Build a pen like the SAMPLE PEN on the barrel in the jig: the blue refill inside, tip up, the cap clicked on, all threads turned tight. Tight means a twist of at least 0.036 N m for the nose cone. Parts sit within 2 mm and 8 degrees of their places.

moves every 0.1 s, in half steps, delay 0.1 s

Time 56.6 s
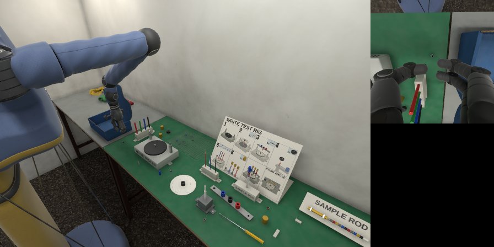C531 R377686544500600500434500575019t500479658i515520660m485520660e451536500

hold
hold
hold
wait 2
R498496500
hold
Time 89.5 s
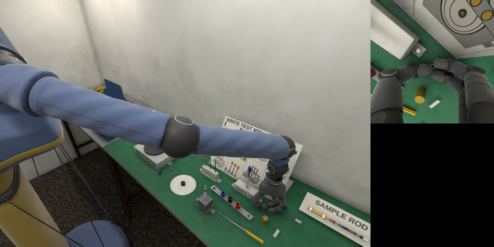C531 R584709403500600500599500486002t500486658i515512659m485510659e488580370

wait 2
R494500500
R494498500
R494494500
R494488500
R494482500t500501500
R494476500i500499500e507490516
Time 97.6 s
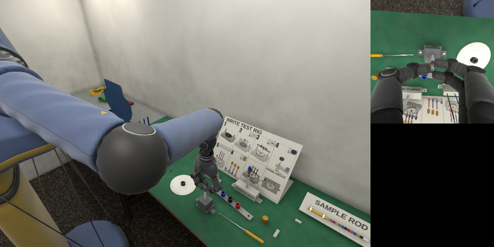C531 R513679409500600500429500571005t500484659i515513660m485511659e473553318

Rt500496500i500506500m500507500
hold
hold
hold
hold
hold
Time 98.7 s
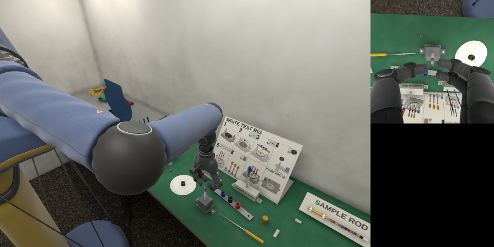C531 R513672410501600500432500573018t500479658i515519660m485519660e472551316

R472468536500522500500e511492515
R456482555500534500500
R445492570500544500500
R437502577500548502500
R435508579500550502500
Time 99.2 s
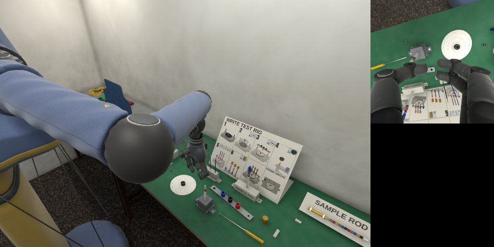C531 R501667425501600500462500592018t500479658i515519660m485519660e477552325

R435512581500550500500e535508566
R435516581500550500500e537496572
R437518579500550500500e535496576
R435522577500550500500e533500578
R437528577500552500500e529514576
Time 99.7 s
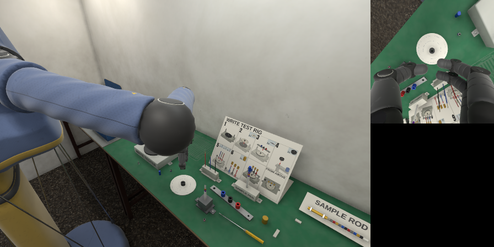C531 R484672447501600499509501600018t500479658i515519660m485519660e487552346

R439536572500552502500
R445544568502550500500
R448554562502548500500
R459562547502542500500
R472562532502532500500e499544538
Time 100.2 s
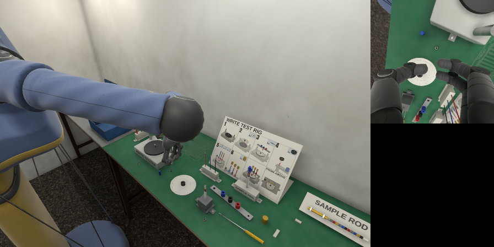C531 R471685464500600499549501587018t500479658i515519660m485519660e491561363

R483554517502520500500e497530520
R490546507502512500500
R494530502
R498518500500502498500
hold
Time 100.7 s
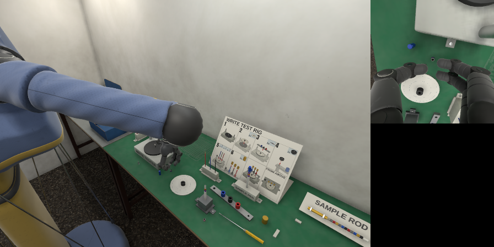C531 R468698467500600500562500579018t500479658i515519660m485519660e491570371

hold
hold
hold
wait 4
R496508500
R498522500
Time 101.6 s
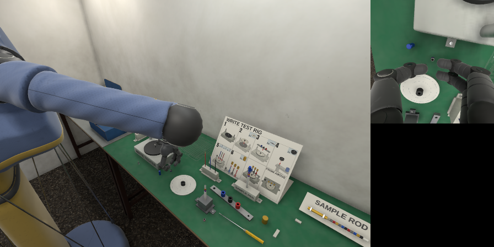C531 R468699467500600500562500579018t500479658i515519660m485519660e491570371

R498532500
R498534500
R498528500
R496520500
R496514500
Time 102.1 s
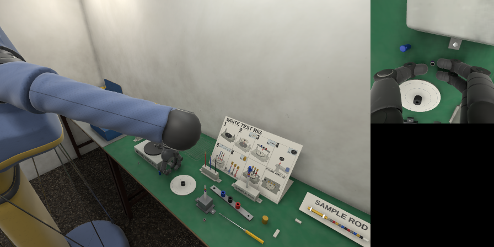C531 R468707467500600499562501579018t500479658i515519660m485519660e490576372

R496510502
hold
Ri500501501
Ri500502501
Rm500502501
Rt500500501
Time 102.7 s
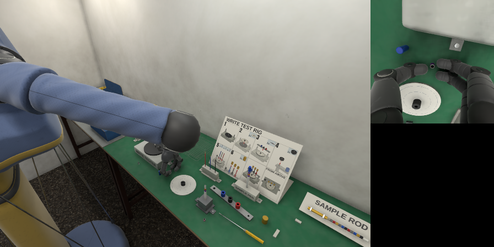C531 R468709467500600500562500579017t500479658i515519659m485519659e490576372

hold
Ri500503502
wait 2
Rt500505501i500497501m500496501
Ri500496501
hold
Rt500503500i500496500m500495500
Rt500503500i500496500m500496500
Ri500496501m500496501
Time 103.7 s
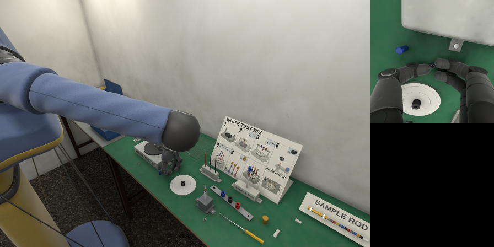C531 R468709467500600500562500579006t500485658i515514659m485513659e490577372

Rt500503501i500496501m500496501
Rt500498501i500501501m500496501
Rm500496500
Rt500499500i500499500m500501500
hold
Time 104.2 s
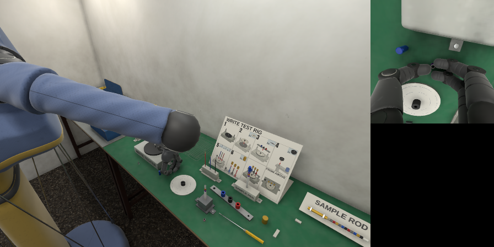C531 R468709467500600500562500579002t500486658i515512659m485508659e490577372

Rm500503501
Rt500501501
hold
hold
R498500498
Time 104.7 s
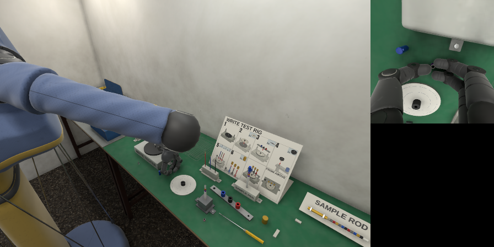C531 R468709467500600500562500579002t500487658i515512659m485510659e490577372

R498498498
R498494498
R498490498
R496482500m500499500
R496478502t500501499e504486498
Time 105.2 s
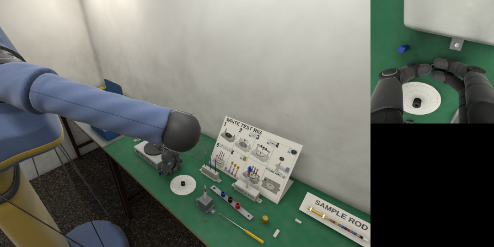C531 R468707467500600500562500579003t500486659i515512660m485511660e490576372

R498480502
R498484500
R496490500
hold
hold
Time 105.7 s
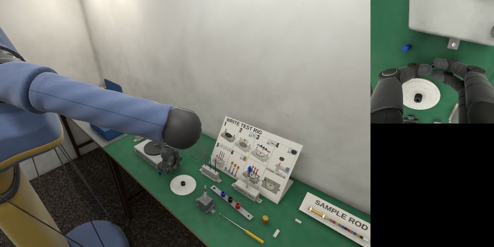C531 R468704467500600500562500579002t500487658i515512660m485510660e490574372

hold
R498484500
R500468498
R502450494500496500500
R507434489500492500500
R516422477500480500500e501452462
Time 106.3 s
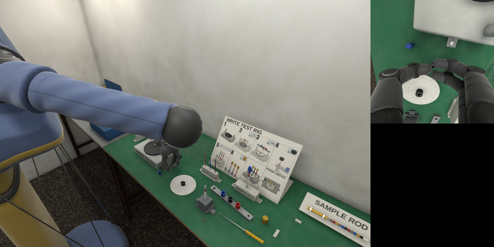C531 R469696466500600500560500580002t500487658i515512660m485510660e491568368

R526416466500466502500e500438448
R535422451498456502500
R542432443498450500500
R548442437500450500500
R551452430498450500500
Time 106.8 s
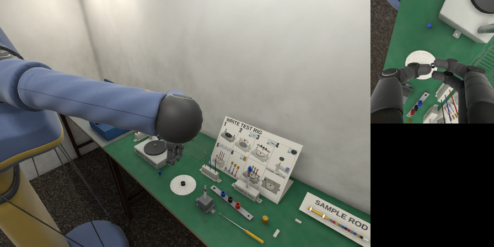C531 R479676454500600500526499596002t500487658i515512660m485510660e488554350

R555460428498448500500
R555466428498448500500e473468428
R557470424500448500500
R557474424500448500500
R557476424498448500500
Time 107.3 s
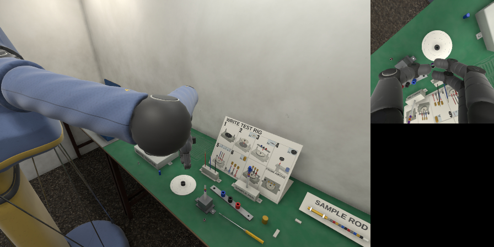C531 R493667435500600500482500598002t500487658i515512660m485510660e482547334

R555478424498450498500
R551480428500454498500
R546484437500458500500e475488460
R537488449498468500500e482486471
R529494460498478498500
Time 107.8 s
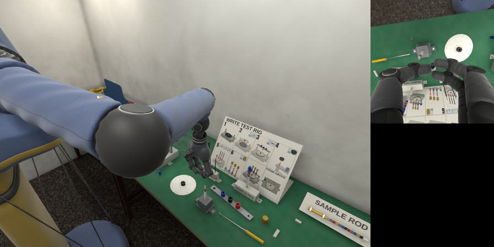C531 R508662415499600501440499580002t500487658i515512660m485510660e474544318

R518506475498484498500
R507518487500490498500
R500518496500494498500
R498512500
R496506502
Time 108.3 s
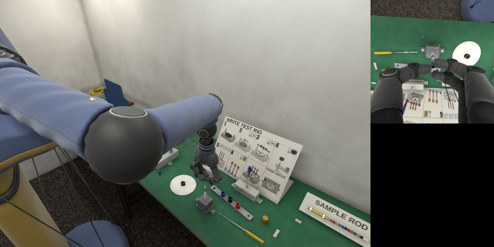C531 R513666409500600500429500571002t500487658i515512660m485510660e472544316

R496500500500500500500
hold
hold
hold
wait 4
R498508500
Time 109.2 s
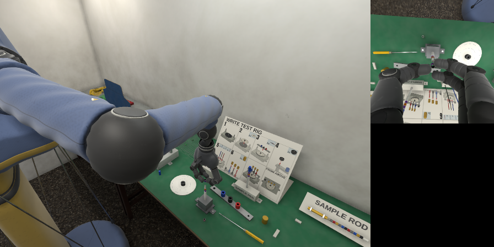C531 R513666409500600500429500571002t500487658i515512660m485510660e472544316

R498518502
R496518502
R498512502
R496508500
R496506500
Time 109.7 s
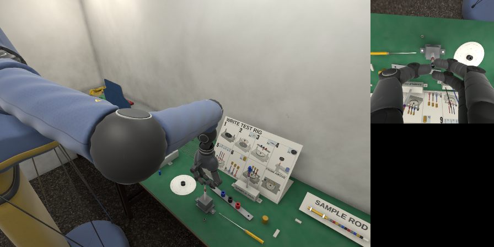C531 R514671409500600500429500571002t500487658i515512660m485510660e473545317

R496506500
R496506500
R496504500
R498502502
R498500502
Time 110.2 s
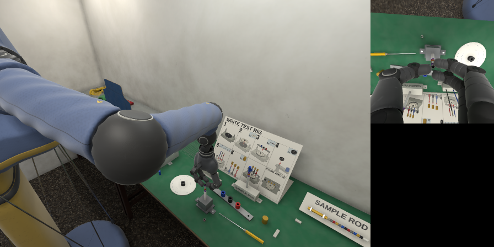C531 R513673409500600500429500571002t500487658i515512660m485510660e473546317

hold
hold
R496504500
R498512500
R498512500
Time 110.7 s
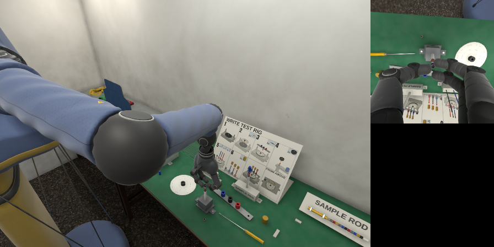C531 R513675409500600500429500571002t500487658i515512660m485510660e473547318

R498506500
Ri500499500
R496498500t500499500i500501500m500501500
Rt500497500i500502500m500503500
Rt500496500i500504500m500504500
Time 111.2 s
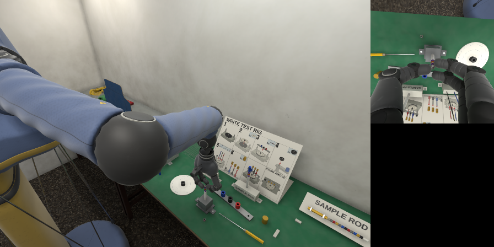C531 R513677409500600500429500571003t500486658i515513660m485510660e473547318

Rt500495500i500505500m500505500
Rt500495500i500505500m500507500
Rm500506500
hold
hold
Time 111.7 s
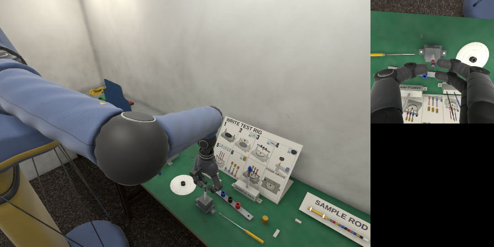C531 R513677409500600500429500571016t500480658i515519660m485518660e473547318

hold
hold
R498484500t500501500
R498470502500504500500
R498464506500508500500
R499466514500514500500
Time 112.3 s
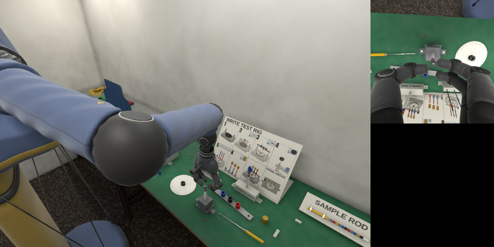C531 R514672410500600500431500573016t500480658i515519660m485519660e473546317

R504470536500526500500
R510474557498538500500e529498546
R515478577498550500500e541496567
R518480589500560500500
R519480595500564500500
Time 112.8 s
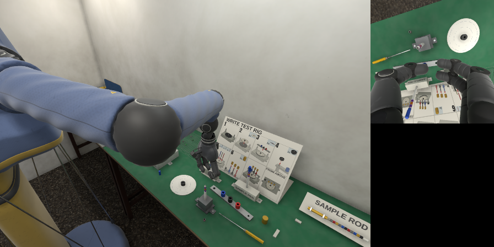C531 R517667423500600500460500592016t500480658i515519660m485519660e479545327

R519480595500566498500
R516484591500564498500e536504584
R516486587500558500500e534486586
R513490575500550500500e527488574
R510496561500542498500e520500561
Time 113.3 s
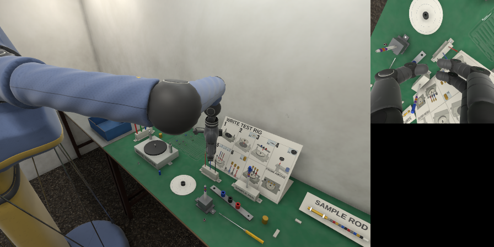C531 R523663450499600500522501598016t500480658i515519660m485519660e490544353

R507504542500528498500
R504508528502518498500
R499514512502510498500
R498512504
R498506500500502500500
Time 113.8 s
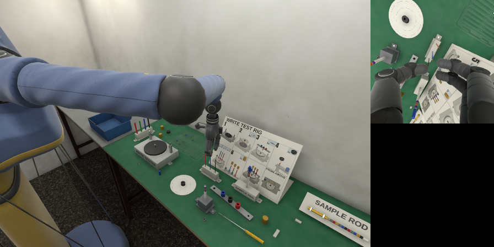C531 R525666457500600500538500593016t500480658i515519660m485519660e492546360

hold
hold
hold
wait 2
R496496498
hold
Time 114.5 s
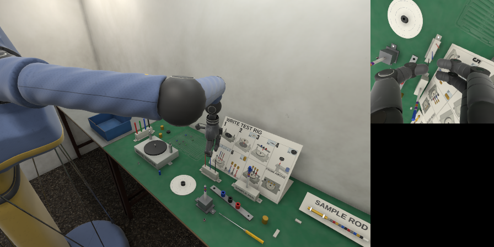C531 R524667457500600500539500592016t500480658i515519660m485519660e492547360

hold
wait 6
R498506502
R498518502
R498530502
R498536502
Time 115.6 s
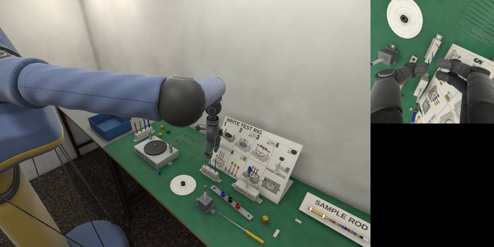C531 R525670457500600500539500592016t500480658i515519660m485519660e492549361

R496534500
R496526500
R498516500
R498510500
R496504500
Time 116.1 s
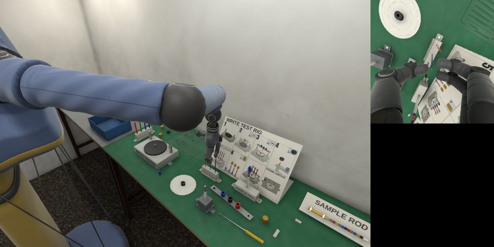C531 R525678457500600500539500592016t500480658i515519660m485519660e492552362

Re500498502
hold
hold
hold
Rt500505500i500495500m500495500
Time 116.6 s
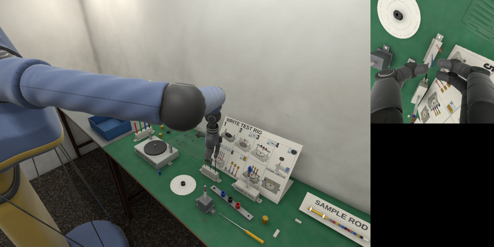C531 R525679457500600500539500592016t500480658i515519660m485519660e492552362

hold
Ri500495500m500495500
Rt500503500i500495500m500495500
Rt500503500i500495500m500495500
Rt500503500i500495500m500495500
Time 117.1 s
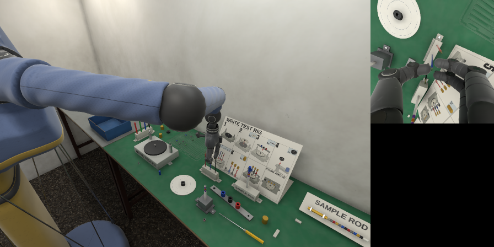C531 R525679457500600500539500592005t500486658i515513660m485513660e492552362

Rt500504500i500495500m500495500
Rt500504500m500496500
Rt500501500i500499500m500499500
Rt500499500i500499499
hold
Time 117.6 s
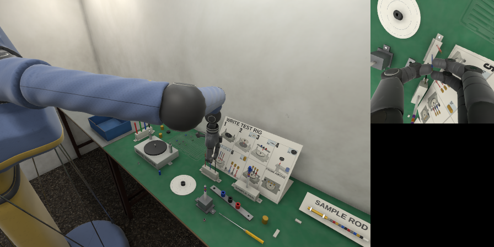C531 R525678457500600500539500592000t500489659i515508661m485508660e492552362

Rt500500499i500498499m500499500
hold
R496494500i500499500
R496492500t500501500
R498488500
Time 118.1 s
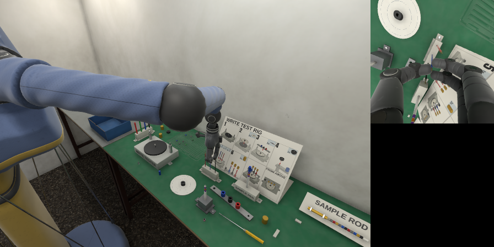C531 R525678457500600500539500592000t500489658i515508660m485507660e492552362

R498484500
R498482500
R498482500
R498486500
hold
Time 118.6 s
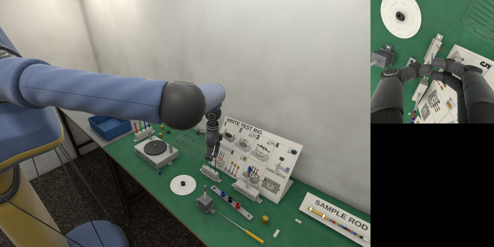C531 R525675457500600500538500592000t500489658i515508661m485507660e492550361

R496494502
hold
R498496500
hold
hold
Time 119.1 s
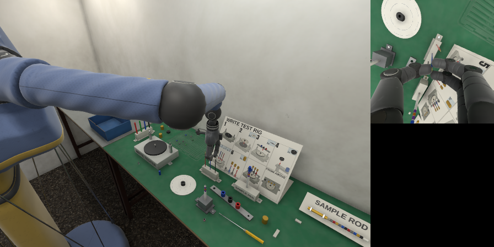C531 R525674457500600500539500592000t500489658i515508661m485507660e492550361

R496486500
R496470500
R496452502500498500500
R496438500
R498422500500492500500e499462492
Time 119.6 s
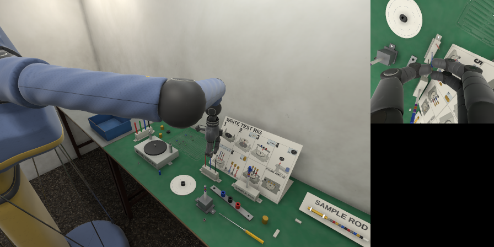C531 R525665457500600500538500593000t500489658i515508661m485507660e492547359

R498410500500482500500
R496404502498472500500
R496406500498466502500
R496408496498464502500
R496412494500464500500e495456490
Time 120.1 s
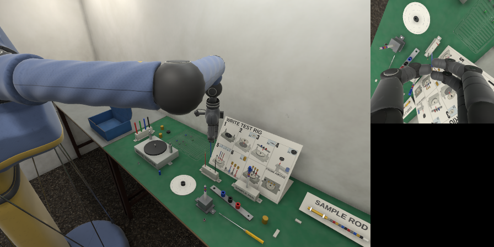C531 R524641457500600500512500599000t500489658i515508661m485507660e491535356

R497422492500468500500e496444496
R495434488498472502500e494436494
R493452484498478500500e491442493
R490472475498482500500e489458483
R487488459500478500500e484462469
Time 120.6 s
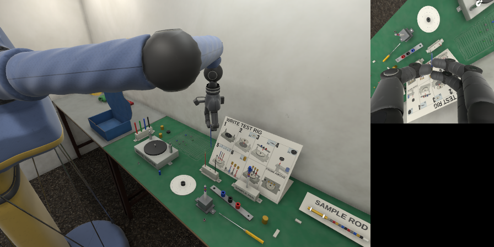C531 R524626453501600500489500599000t500489658i515508661m485507660e489522353

R484502441500474500500e479466455
R481508425500468502500e474486436
R478510415500464502500
R476514411500462500500
R476512413500460500500
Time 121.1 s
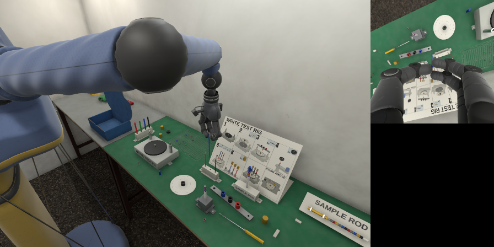C531 R519629431500600500457500590000t500489658i515508661m485507660e480517333

R478510417498462500500
R481510425498468500500
R484514437498474500500e470518448
R485516451500480500500
R490524473500486500500
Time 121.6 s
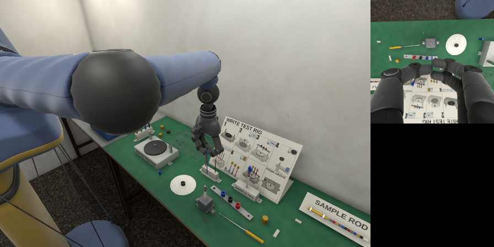C531 R515633413500600500434500575000t500489658i515508661m485507660e473522318

R495530488498492500500
R498524498498496500500
R496514502500498500500
hold
R496498498
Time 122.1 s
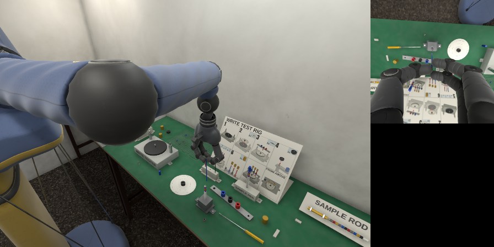C531 R515639411500600500429500571000t500489658i515508661m485507660e471525316

hold
hold
hold
hold
R496496502
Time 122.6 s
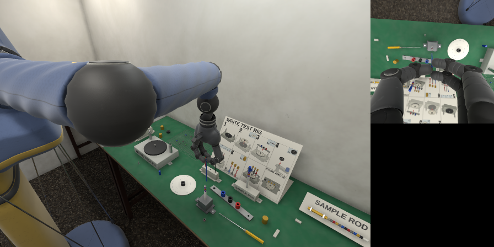C531 R515639410500600500430500571000t500489658i515508661m485507660e471525316

R496496504
hold
hold
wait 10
R494498496
R489502493
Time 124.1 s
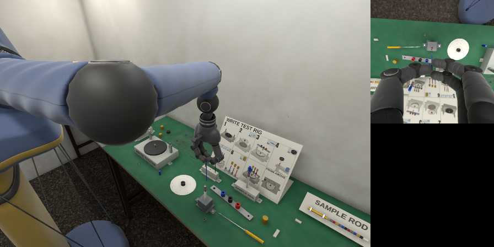C531 R514639411500600500430500571000t500489658i515508661m485507660e471525316

R489504493
R489504493
R492504495
R494506496
R496506500
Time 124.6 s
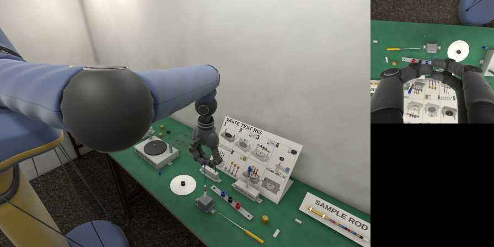C531 R513642409500600500430500571000t500489658i515508661m485507660e470527314

R496504500
R496504500
R496504500
R496504500i500498499
R496504500
